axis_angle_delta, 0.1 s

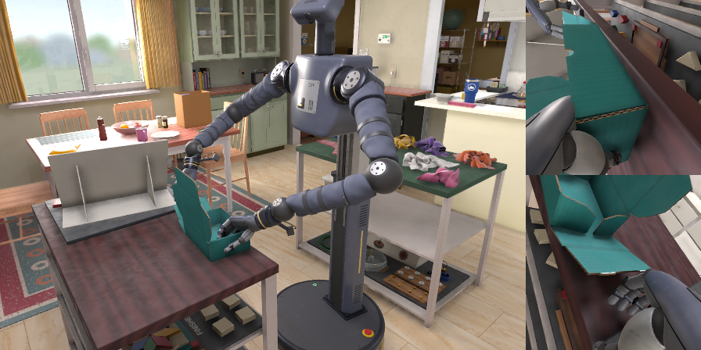R 512 -229 849, 2 2 -100, 65 76 2, 50, tips 15 15 125, 21 79 126, 4 79 125, -13 80 122, -28 82 109. L 525 163 846, 77 10 -62, -12 99 1, 3, tips 8 -38 124, 24 -56 125, 4 -57 125, -13 -57 121, -29 -57 109. Base. Camera 901 1135 1468, -44 -83 -34, -88 47 -2

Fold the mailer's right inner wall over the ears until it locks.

right position: 0.2 1.6 -0.3; rotation: 0.58 -0.81 -0.06 7.7; gripper: 5.0; thumb: 0.0 0.0 0.0; middle: 0.0 0.0 0.0; ring: 0.0 0.0 0.0; little: 0.0 0.0 0.0
left position: -0.1 0.3 -1.5; rotation: 0.89 -0.44 0.16 0.7; gripper: 0.0; thumb: 1.1 -3.6 -1.8; index: -0.4 1.7 -0.7; middle: 0.0 0.7 -0.3; ring: 0.1 0.6 -0.2; little: 0.1 0.2 -0.1
base: 0.0 0.0 0.0
